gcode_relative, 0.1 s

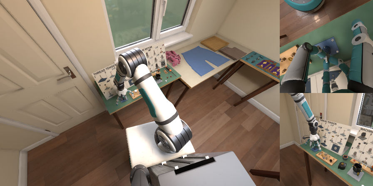R 553 208 44, 0 0 -100, 88 47 0, 14, tips 0 -15 133, 97 -31 141, 9 12 132, -9 12 132, -98 -32 140. Camera 11 171 906, 53 -14 -84, -24 -97 0

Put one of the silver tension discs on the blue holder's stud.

G91 G1 X-1.4 Y0.6 Z0.6 A0.0 B0.0 C0.0 S0.0
